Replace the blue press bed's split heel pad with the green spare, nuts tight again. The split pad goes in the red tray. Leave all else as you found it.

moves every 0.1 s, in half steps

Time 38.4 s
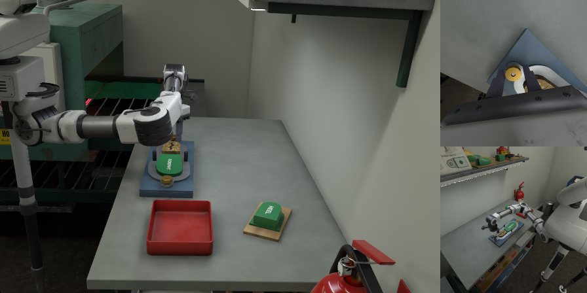C523 R461644612500600499581499441040e456600523

hold
R498500500500510500500
R498500500500548500500
R500500500500588500500e495478492
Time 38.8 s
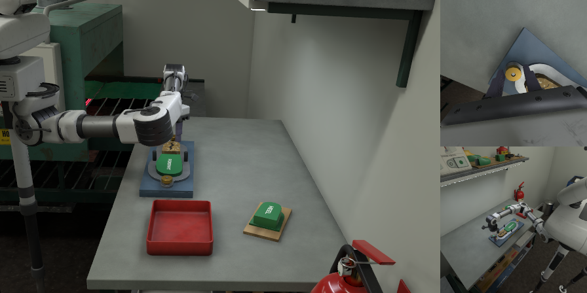C523 R461644612500600499572500431040e456600523

R500500500500612500500
R500498500500618498500
R500500500500618498500e494474497
R500500498500616500500
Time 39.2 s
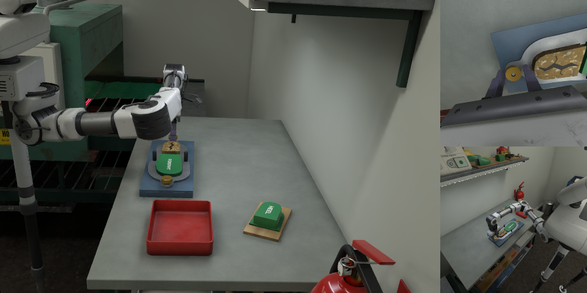C523 R461644612500600500499500400040e455595522

R500500498500616500500e492468497
R500500500498618500500
R500500500498618498500e492466501
R500500502500618498500
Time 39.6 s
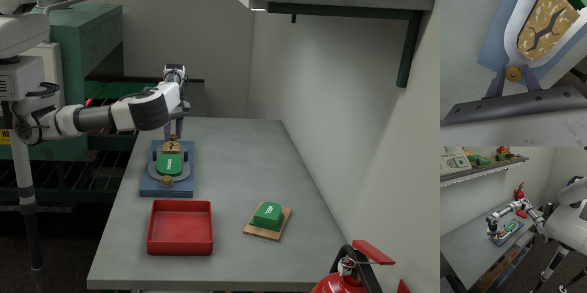C523 R461644612500600500425500434040e453589522

R500500500500618500500e490468499
R500500500500618500500
R500500500500616498500e496490500
R500500500500616498500
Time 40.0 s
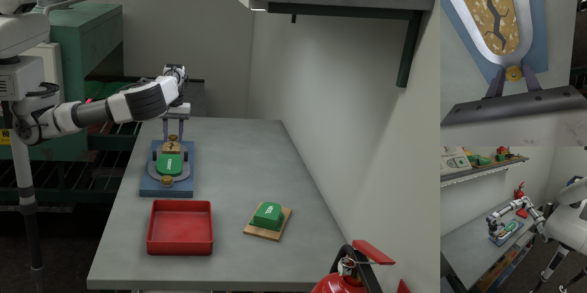C523 R461644612500600500401500511040e452584522

R500500500500618500500
R500498498500618500500e502504500
R500500500500618500500
R500502500500618500500e504512500
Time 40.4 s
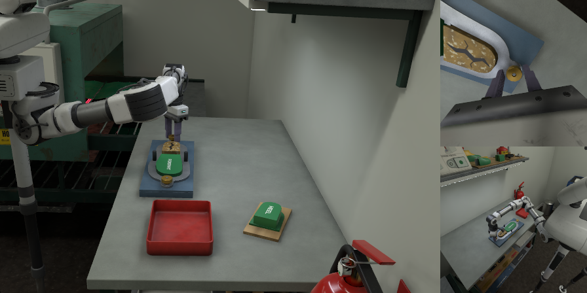C523 R461644612500600500442500582040e452584522

R500500500498618500500
R500500500498616500500e498496502
R502500500500616498500e502506500
R500500500500618498500
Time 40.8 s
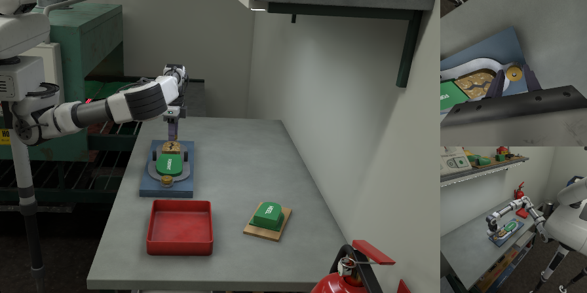C523 R461644612500600500522500598040e452584522

R500500500500618498500e500500500
R500500500498610500500e502506500
R500500500500570500500
R500500500500528500500
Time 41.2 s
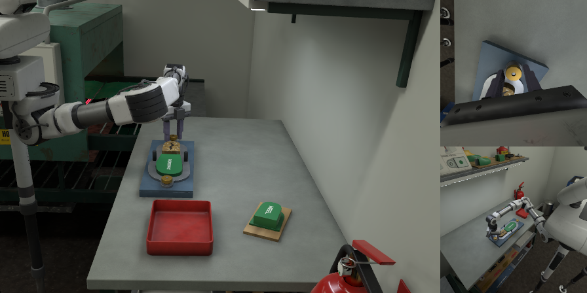C523 R461644612500600500580501559040e452585522

hold
R500500500500500500475
hold
hold
hold
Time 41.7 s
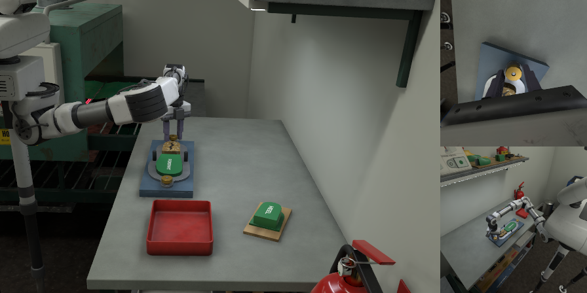C523 R461644612500600500582500558033e452584522

hold
hold
R498500500500492500500
R498500500500452500500
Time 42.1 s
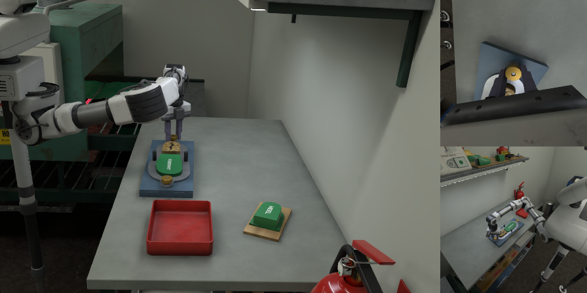C523 R461644612500600500579500562030e452584522

R498498500500410500500e508526499
R498498500500388502500
R498498500500382502500e508528501
R498498500500380502500
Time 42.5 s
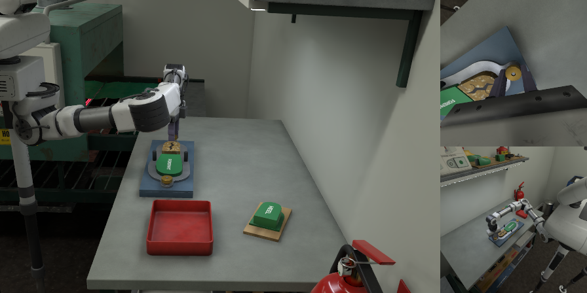C523 R461644612500600500513500599030e454590522

R498498498500380502500e506526499
R498496498500382502500
R498496498500382502500
R498496498500380502500e506526503
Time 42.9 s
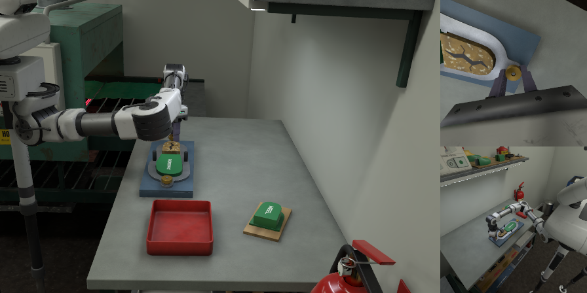C523 R461644612500600500435500576030e455597522

R498496496500380502500
R500496496500382500500e502516502
R500496498500382500500e502510504
R500494498500382502500e498486498
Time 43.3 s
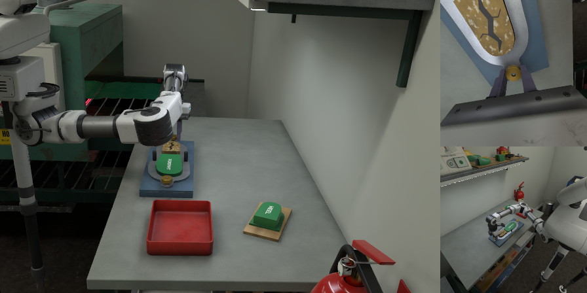C523 R461644612500600500400500502029e456600523

R500494498500382502500e498486498
R500494498500382502500
R500494498500382502500e502512502
R500494498500382502500e498488500
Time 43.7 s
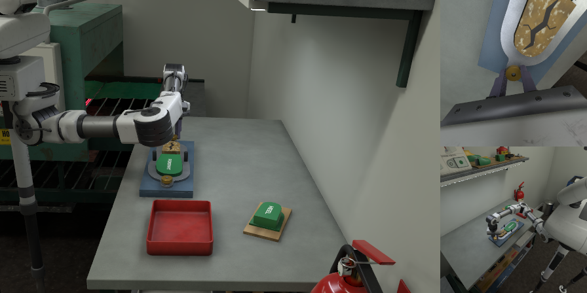C523 R461644612501600500432500427029e456600523

R500494498500382502500e498488500
R500492498500382502500e500502500
R500492498500382502500e502510504
R500494498500382502500e498488500
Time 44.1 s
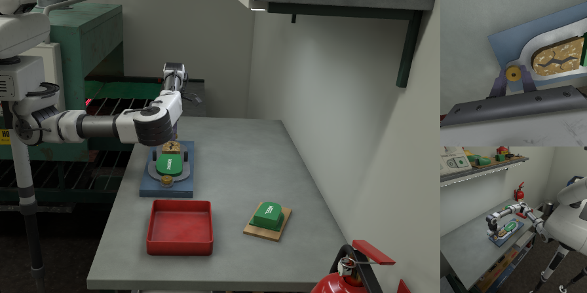C523 R461643612500600500509500400029e456600523

R500500500500382502500e498488498
R500500500500384502500
R500498500500390502500e504522504
R500498500500428500500
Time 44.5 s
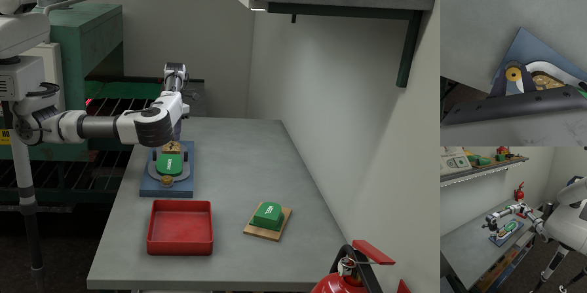C523 R461642612499600500577500436029e456601523

hold
hold
hold
R500484500e496474498
R500470502e492450501
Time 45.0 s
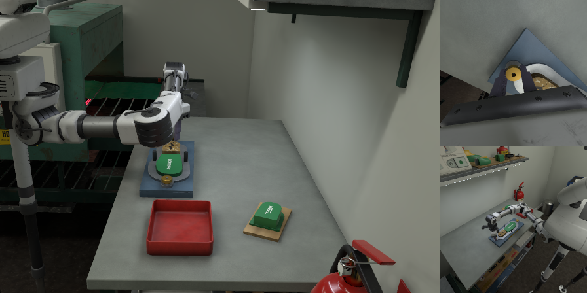C523 R461642612500600500580500440029e456600523

R497468514e495454511
R493482533e503474530
R488492560e510484555
R486498576
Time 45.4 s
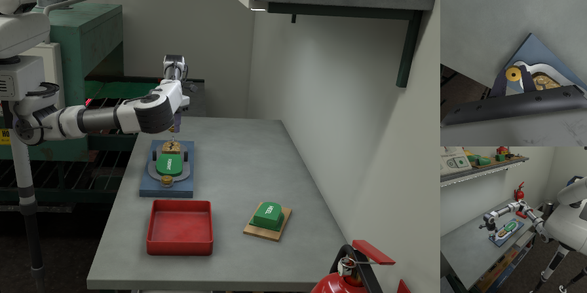C523 R460637618500600500580500440029e456593529

R484508576
R487518566
R492538543e506512540
R496554522
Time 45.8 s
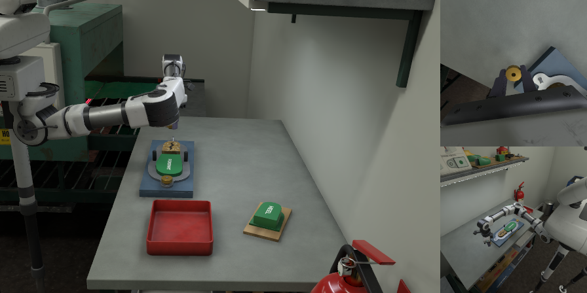C523 R457641632500600499580500440029e458594542

R499554506
R498546502
R500534498
R500524500
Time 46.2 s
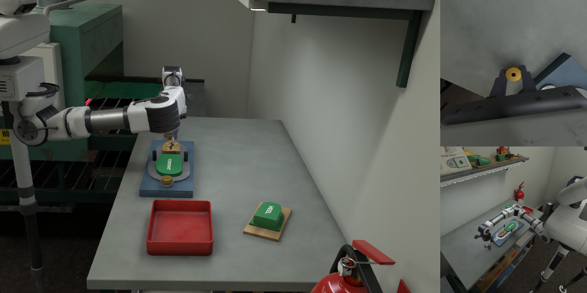C523 R457651633500600499580500440029e459599543

R500512500
hold
hold
R500500500500500500517
hold
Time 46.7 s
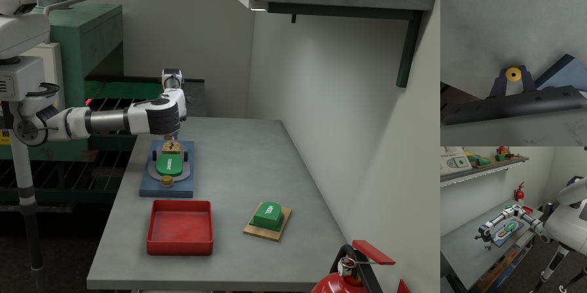C523 R457652633500600500580500440029e459600543

hold
hold
hold
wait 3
R500478500e498484498
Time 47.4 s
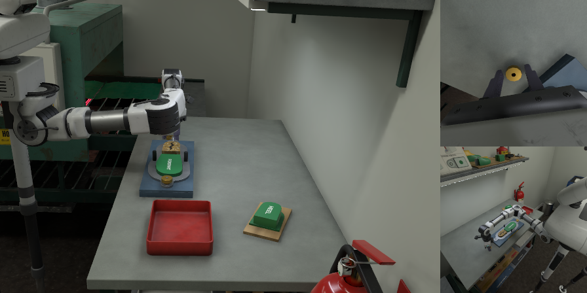C523 R457652633500600500580500440046e459600543

R500452500e496470500
R502422500e492456505
R502410498500504500503e492458501
R501422488502520498500e489456491
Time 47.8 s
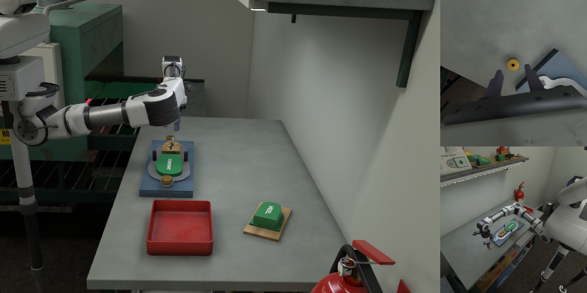C523 R457639632500600500579500439046e458592543

R504444476501540494500
R506470457505566491500
R507486445507588489500e481468434
R508494435511602491500e476468422
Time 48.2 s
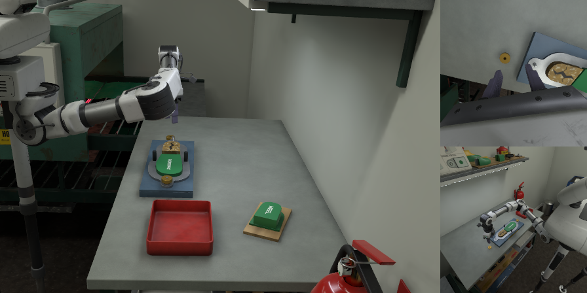C523 R458631624506600502546499411049e455585534

R507494433513606491500e470466421
R509494433515608490500e466470421
R509494433517606492500e474500426
R507492433521606494500e474512424
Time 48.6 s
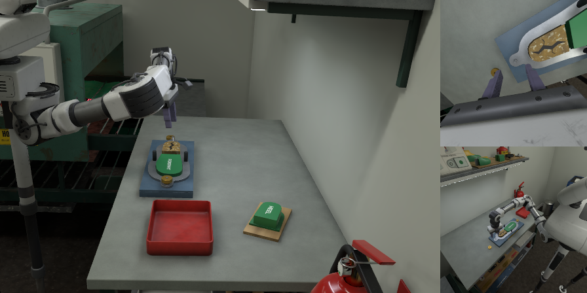C523 R459629611516599506473510404049e449581517

R507494433523606494500e466502425
R507494433524606496500e456488426
R507494433526606499500e453488428
R507496433528606501500e453498430
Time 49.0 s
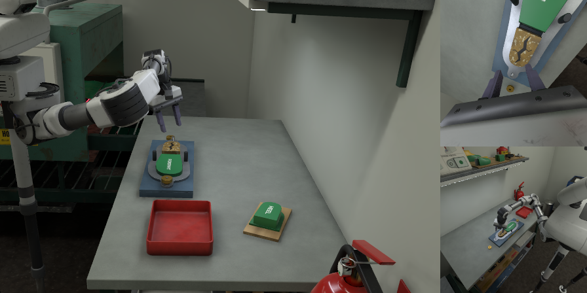C523 R461628597524597509416525452049e441580502

R507498433528606503500e463524435
R505500433529604507500e462528438
R505500431529604509500
R505500431527604509500
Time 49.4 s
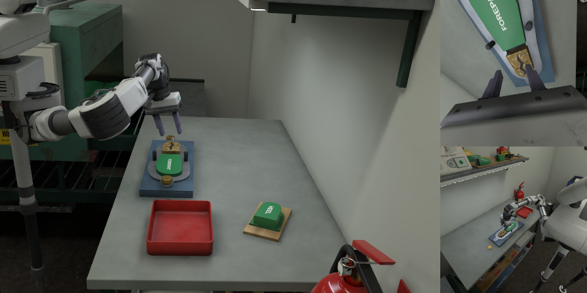C523 R462628582527596510407523527049e431584488

R505502431525606512500e445498449
R503504431525606514500e441494454
R503504431526604515500e439492458
R503504431524604516500e442492464
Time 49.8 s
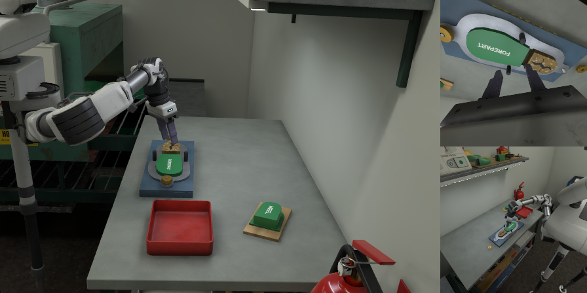C523 R463628568525596509451505587049e419583478

R503506431520606518500e445488469
R501508432516606518500e447484475
R501510432514606521500e450480481
R501510432512606519500e466508479
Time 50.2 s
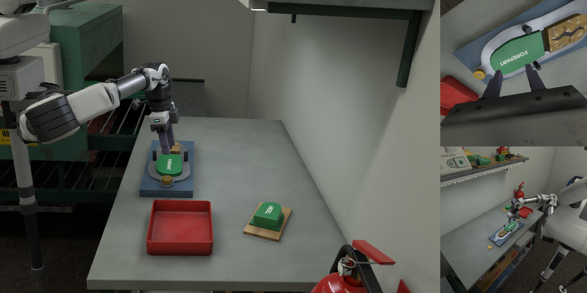C523 R464630554517598506524490597049e408580473

R501508432510606519500e470514481
R503508431508606517500e464496486
R501508432504606516500e467494487
R502508436501602514500e477504488
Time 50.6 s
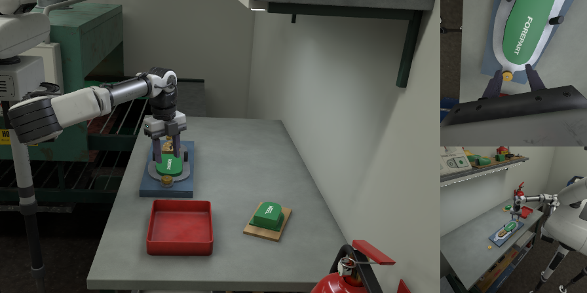C523 R464632539508600503585492552049e401581469

R502510439499594514500
R501506454497572510500
R499502470497548506500
R498500484498524502500
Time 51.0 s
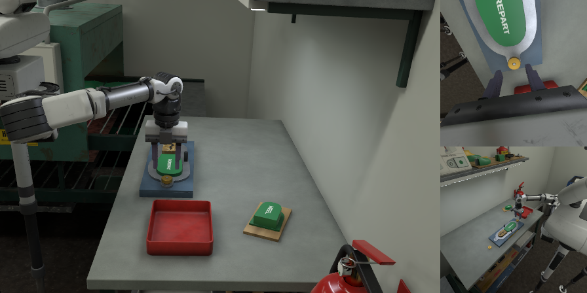C523 R464633530500600500600500502049e398580468

hold
hold
hold
R502500502500500500500
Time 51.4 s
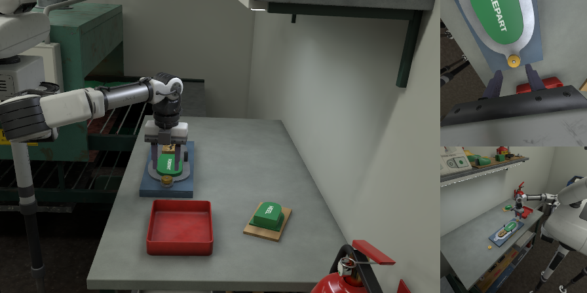C523 R464633529500600500600500498049e397580468

R502504502
R500516504
R501528508
R503538510
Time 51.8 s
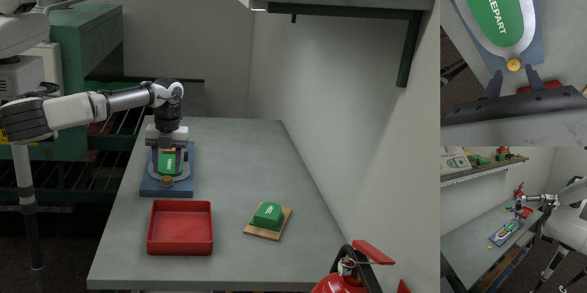C523 R464637530500600500600500498049e398581468

R503542508
R500538504
R500530500
R500518500
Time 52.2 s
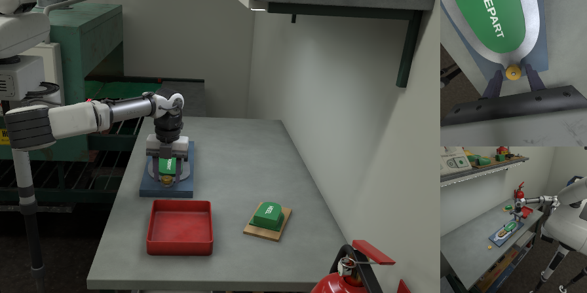C523 R465644530500600500600500498049e400584467

hold
hold
R500498500500500500466
hold
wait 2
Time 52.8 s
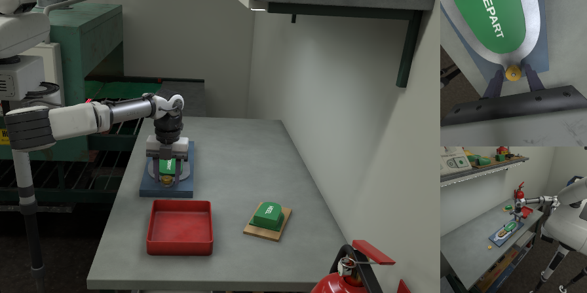C523 R465644530500600500600500498039e400585467

hold
hold
hold
hold
R500500500500454500500e502510498
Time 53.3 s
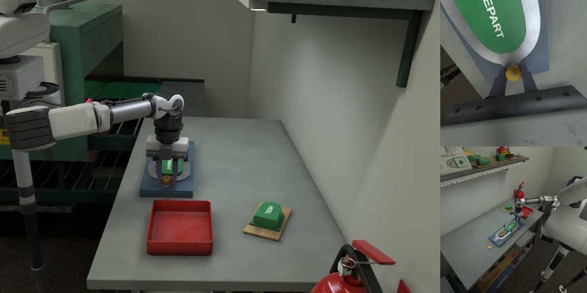C523 R465644530500600500600500500031e400585467

R500500500500406500500
R500500500502384500500e507536493
R500500500502384500500
R500500500502382500500
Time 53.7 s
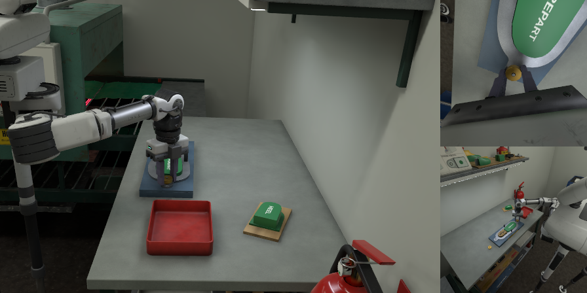C523 R465644530500600500569500572031e401591466

R500500500502382500500e510534497
R500500500502382500500
R500500500502382500500
R500500500502382502500e508534497
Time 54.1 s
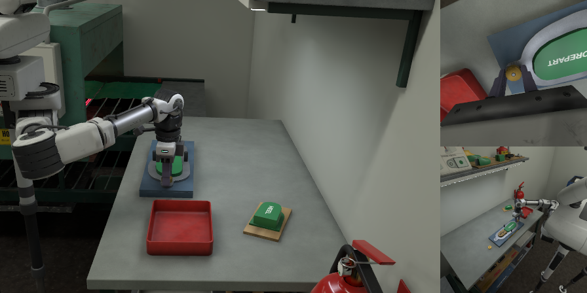C523 R465644530500600500492500600031e403599465

R500500500502382502500e504520498
R500500500502384502500e498492500
R500500500502384500500e498496500
R500500500502382502500e502514498
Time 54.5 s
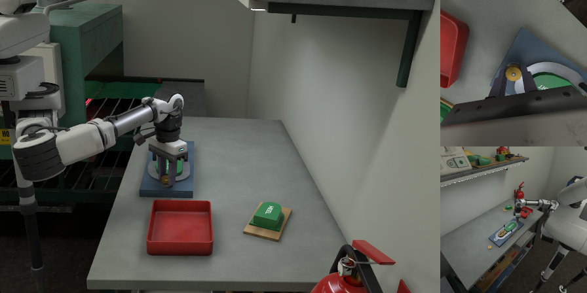C523 R465644531500600499421501561031e404600465

R500500500502382502500e498500498
R500500500502382502500e498494500
R500500500502382502500e500502500
R500500500502382502500e498492500
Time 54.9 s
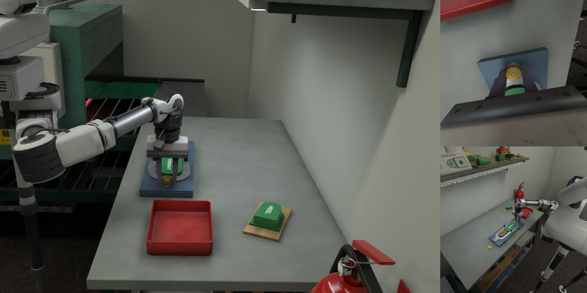C523 R465644531500600500402500481031e404601465

R500500500500384502500e500494500
R500500500500384500500e504506502
R500500500500382500500e502500502
R500500500500382500500e498490500
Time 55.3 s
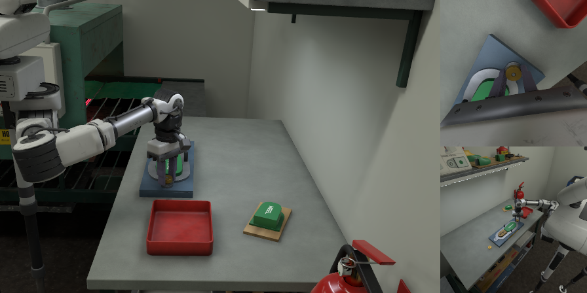C523 R464644531500600500448500415031e404600465

R500500500500382500500e500500500
R500500500500382502500
R500500500502390502500e500500500
R500500500502430500500e494476503
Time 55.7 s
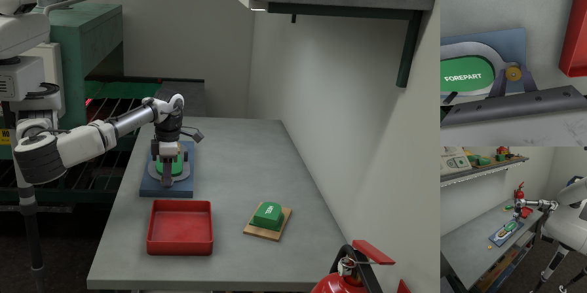C523 R464644530500600500524500403031e404601465

R500500500502472500500
hold
hold
R500500500500500500510
R500500500500500500509
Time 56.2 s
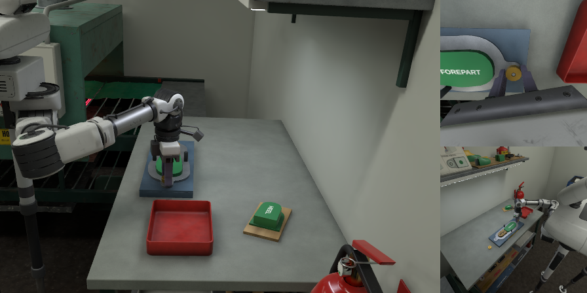C523 R464644530500600500529500404031e403598465

hold
hold
R500500500500508500500
R500500500500546500500
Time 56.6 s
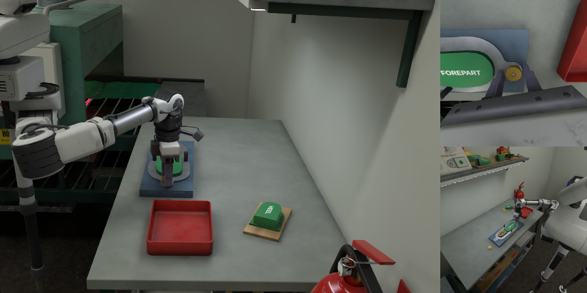C523 R464644530500600500524500403040e403598465

R500500500500588500500e492474501
R500500500500612500500
R500500500500618500500e490462505
R500502500498618500500
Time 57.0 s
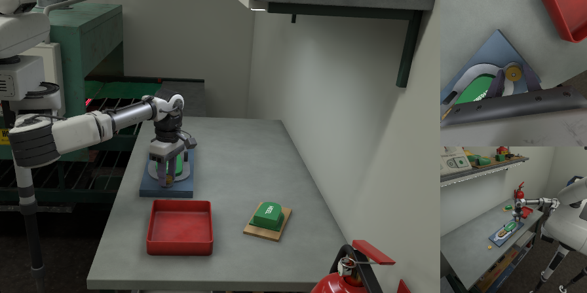C523 R465644530500600500448500414040e402593466

R500500500498618500500e491460507
R500500500500618500500
R500498498500618500500e489460509
R500500500498616500500e497476506
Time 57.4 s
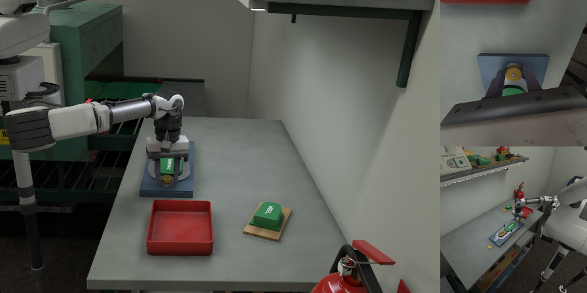C523 R465644530500600500402500481040e400585467

R500500500498616500500e498490502
R500500500500618500500
R500500500500618500500e500506498
R500500500498618500500
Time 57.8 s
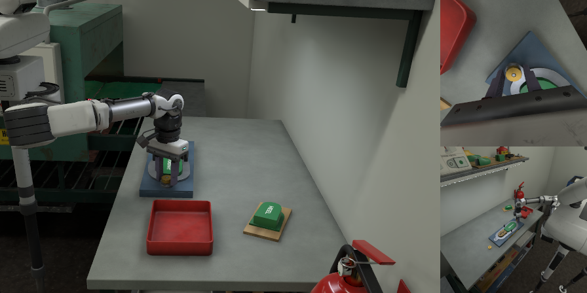C523 R464644531500600500420500561040e399583468

R500500500498616500500e504510498
R500498500498616500500
R500500502500618500500
R500500500500618500500e498498500
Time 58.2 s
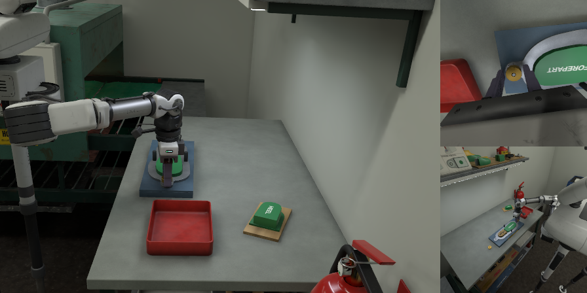C523 R465644531500600500492500600040e399582468

R500500500500618500500
R500500500498618500500e502508498
R500500500498618500500
R500500500500616500500e500506498
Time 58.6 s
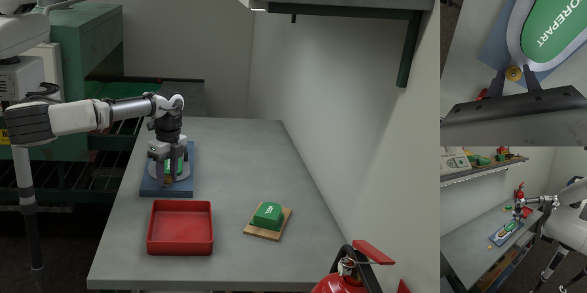C523 R465644531500600500569500573040e400583468

R500500500500616500500e500504498
R500500500498618500500e504510498
R500500500498610500500e502508498
R500500500500570500500
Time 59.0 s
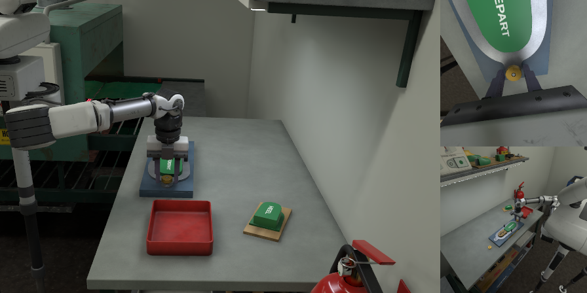C523 R465644531500600500600500503040e400584467

R500500500500528500500
hold
R500500500500500500475
hold
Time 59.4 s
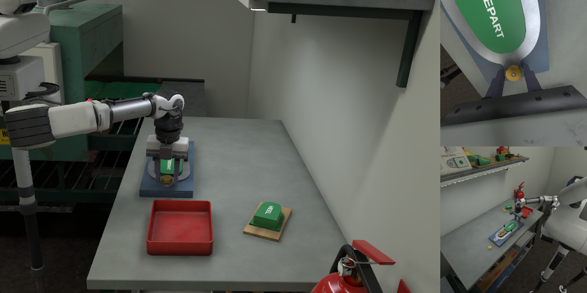C523 R465644530500600500600500497040e400584468

hold
hold
hold
hold
R500500500500492500500
